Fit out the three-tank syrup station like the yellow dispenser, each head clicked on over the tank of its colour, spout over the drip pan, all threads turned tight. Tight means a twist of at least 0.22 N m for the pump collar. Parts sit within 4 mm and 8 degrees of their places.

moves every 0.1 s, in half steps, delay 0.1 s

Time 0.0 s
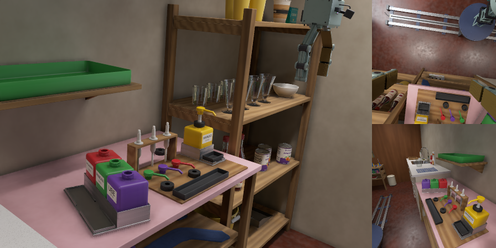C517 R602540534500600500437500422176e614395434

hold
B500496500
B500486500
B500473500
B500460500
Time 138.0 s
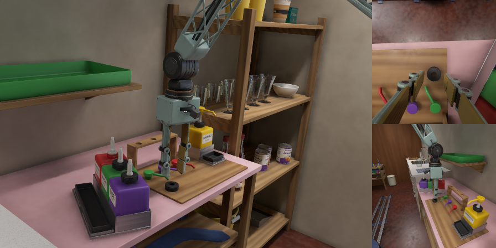C517 R498621529500600499429499430054e553445481

hold
R500500500500500500500
hold
hold
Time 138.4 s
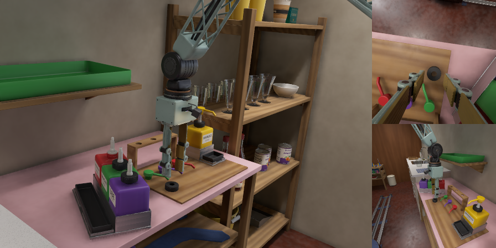C517 R498621529500600500437500422054e553445480

R499522502
R500544500
R499556502
R498548499
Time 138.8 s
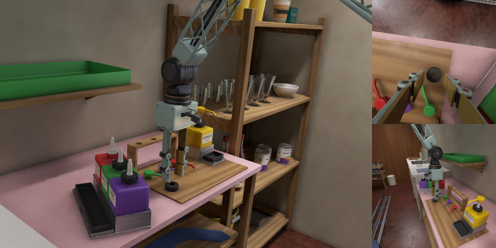C517 R498627529500600500437500422054e551448481

R500536500
R501530498
R500516500
hold
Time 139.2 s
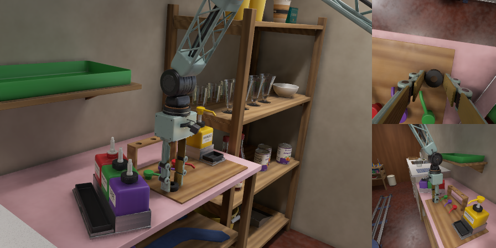C517 R498635529500600500437500422054e549454484

hold
hold
R500502500500500500460
R500500500500500500460
R500500500500500500460
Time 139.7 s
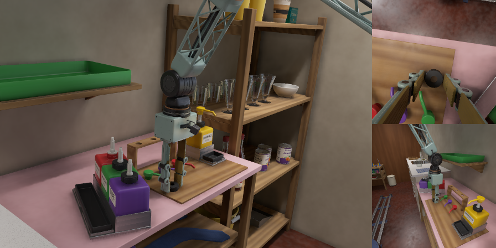C517 R498635529500600500437500422054e548454484

hold
R500500500500500500460
R500500500500500500490
R500496500500500500490
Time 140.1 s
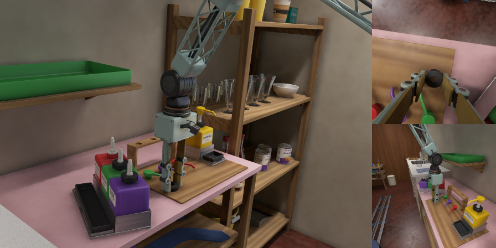C517 R498635529500600500437500422045e548454484

R500470500500500500490
R496442499500496500500
R487428497500482500500
R477436494498464499500
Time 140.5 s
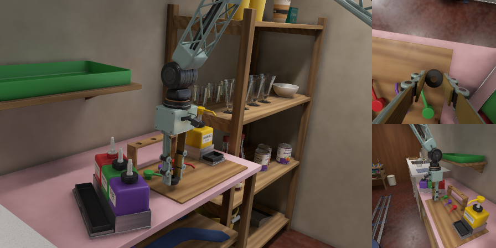C517 R497627529500600500439500420044e550450482

R467442494498444499500
R461446492498430499500
R453446491500424500500
R453448491500422500500
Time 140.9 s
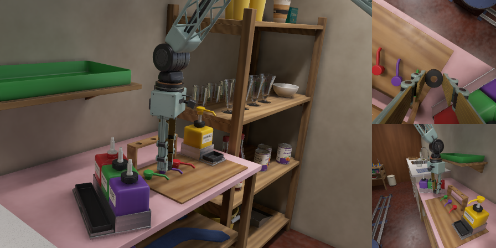C517 R490614527500600500479500402044e551443477

R453446491500422500500
R455448489500424500500
R455446489500424500500
R453446491499424502500
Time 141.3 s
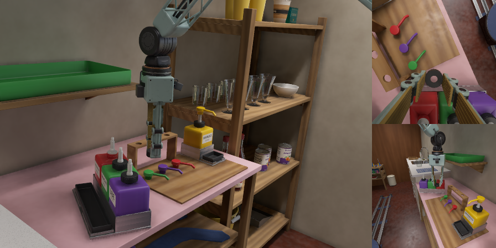C517 R479601525501600500543500410044e549440470

R453448491499424502500
R455448489499422502500
R455452489500422500500
R452460490500424500500
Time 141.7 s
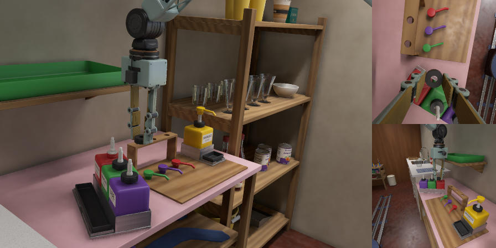C517 R470591523501600500582500442044e548439467

R443470488499424502500
R436476487499422502500
R434484486499424502500
R437494486500432503500
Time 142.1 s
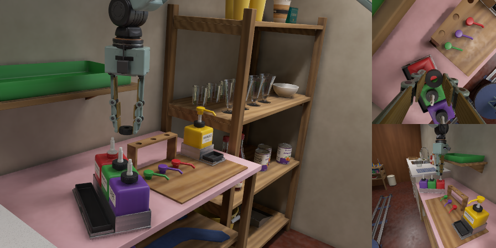C517 R458584520501600500600499497044e544441464

R453510491500452503500
R473518496500472503500
R488516498500488503500
hold
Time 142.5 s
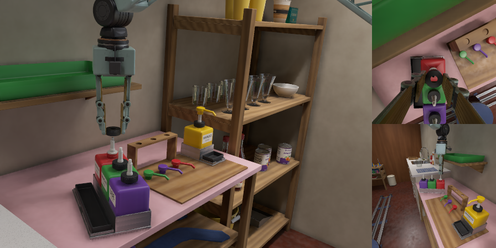C517 R449586519501600500596499529044e537448463

hold
hold
R500516500
R501532498
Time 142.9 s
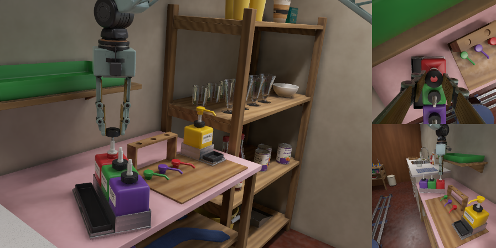C517 R449586519500600500596500529044e538447463

R500546500
R500546500
R500544500
R500540500
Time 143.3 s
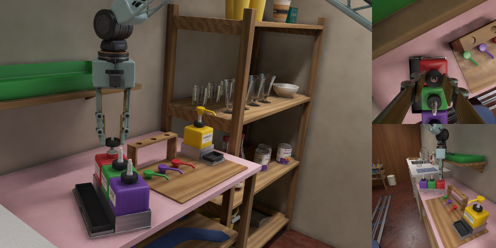C517 R449596518501600500596500528044e536452464

R500530500
R500522500
R501512498
hold
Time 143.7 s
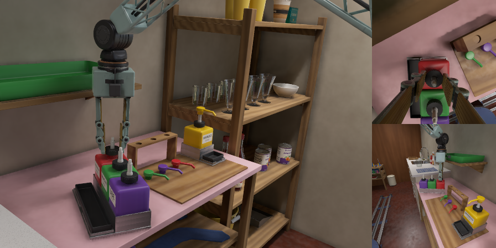C517 R449601518500600500596500528045e534455465

hold
R501506498500534500500
R501506498500568500500
R501506498500580500500
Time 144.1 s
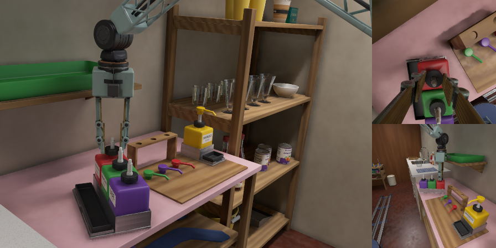C517 R449601518500600500599500512044e534455465

R503506500500580500500
R503506500500582500500
R503506500500584500500
R501506498500584500500
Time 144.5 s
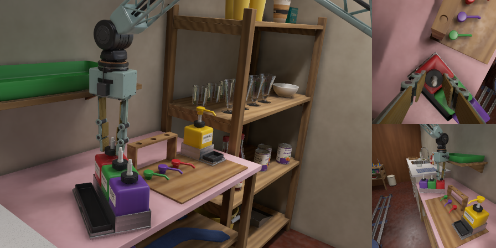C517 R449601518500600500589500454044e534455465

R501506498500582500500
R503506500500582500500
R503504500500582500500
R503504500500582500500
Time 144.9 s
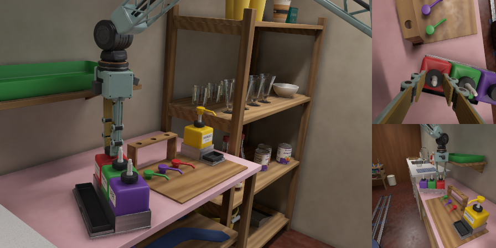C517 R449602519500600500546500411044e534455465

R504504498500582500500
R504504498500582500500
R504504498500582500500
R504504498500582497500
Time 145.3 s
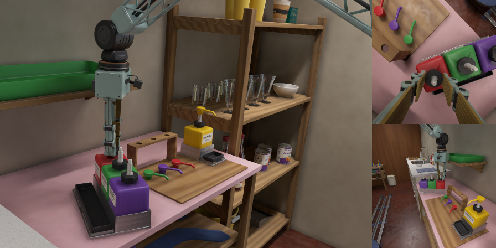C517 R449602519499600500487500401044e534455465

R502504497500582497500
R502504497500582500500
R504504498500582500500
R504504498498584499500
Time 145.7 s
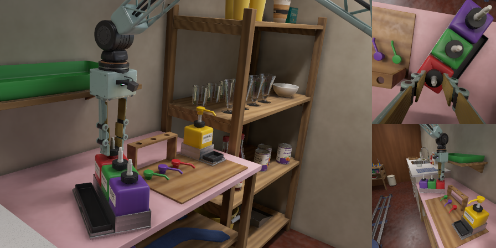C517 R449602519499600501427500431044e534454465

R502504497498582499500
R502504497498582499500
R502504497498582499500
R502504497498582499500
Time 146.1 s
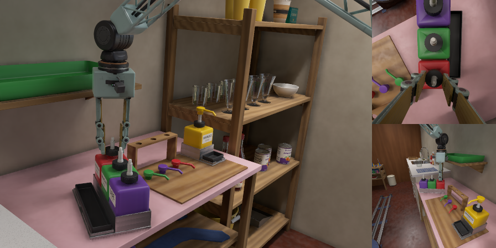C517 R449602519500600501401500486044e534455465

R502504497498582499500
R502504497498582499500
R502504497500582500500
R502504497498582499500
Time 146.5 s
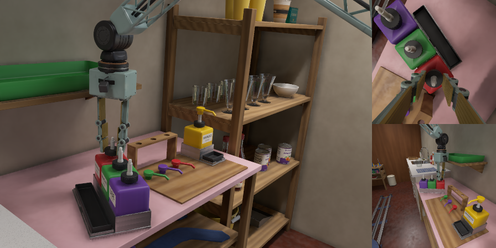C517 R449602519500600501411500545044e534455465

R501504498497582500500
R501504498499582502500
R501504498500582500500
R501504498500582500500
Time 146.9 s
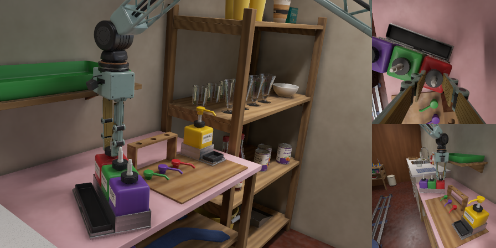C517 R449602519500600500452500588044e534455465

R501504498500584500500
R501504498500584500500
R501504498500582500500
R501504498500578500500
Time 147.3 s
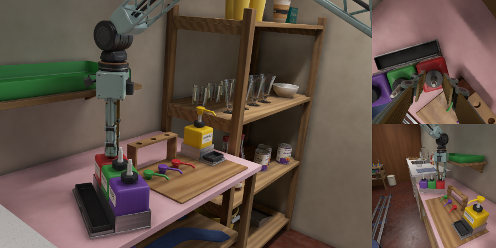C517 R449602519500600500512500599044e534455465

R501504498500552500500
hold
hold
hold
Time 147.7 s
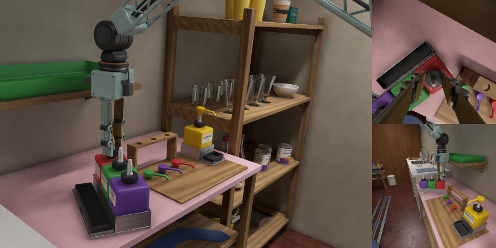C517 R449602519500600500534500594044e534455465

R501502498500500500510
hold
hold
hold
R500500500500484500500
